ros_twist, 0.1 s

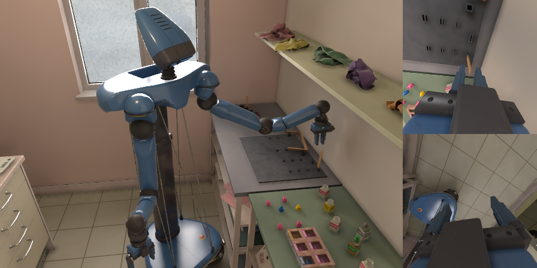R 336 -470 832, 5 -5 -100, 0 -100 5, 94. L 577 630 1050, 8 7 -99, 63 77 10, 24. Base. Camera 1109 -861 1947, -61 61 -50, 71 70 -2

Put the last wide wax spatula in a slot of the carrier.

right_twist: {linear: {x: 0.000, y: 0.000, z: 0.000}, angular: {x: 0.00, y: 0.00, z: 0.00}}
right_gripper: {position: 0.094}
left_twist: {linear: {x: 0.067, y: -0.030, z: -0.016}, angular: {x: -0.20, y: 0.20, z: 0.01}}
left_gripper: {position: 0.024}
cmd_vel: {linear: {x: 0.000, y: 0.000}, angular: {z: 0.00}}
